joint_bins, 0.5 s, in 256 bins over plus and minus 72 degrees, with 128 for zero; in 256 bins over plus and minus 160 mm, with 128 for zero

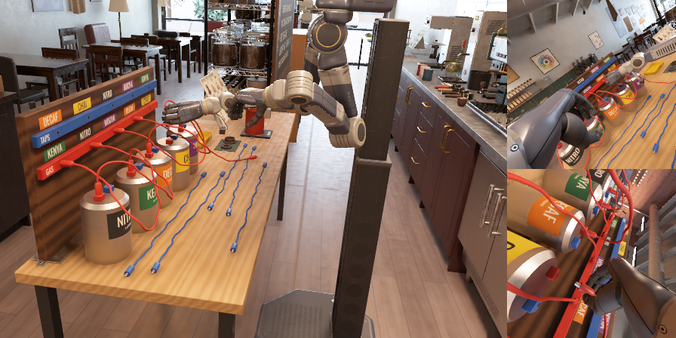R joints 0 16 -24 73 10 -11 -83, 638 -37 283, 93 -24 -29, 25 97 0, 11, tips 16 34 124, 21 60 125, 4 59 126, -13 54 122, -28 56 109. L joints 4 -16 61 129 83 -101 -57, 294 269 398, 37 -30 -88, -78 41 -47, 27, tips 15 -26 124, 21 -67 125, 4 -68 125, -12 -68 122, -27 -70 109. Torso joints 826. Base. Camera 87 1467 734, 13 -92 -37, -99 -16 4

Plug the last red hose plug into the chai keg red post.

107 123 151 110 110 165 123 0 128 128 128 128 128 128 128 128 128 128 128 128 128 128 128 128 128 128 128 128 128 128 72 128 128 128 128 128 128 128 128 128 128 128 128 128 128 128 128 128 128 128
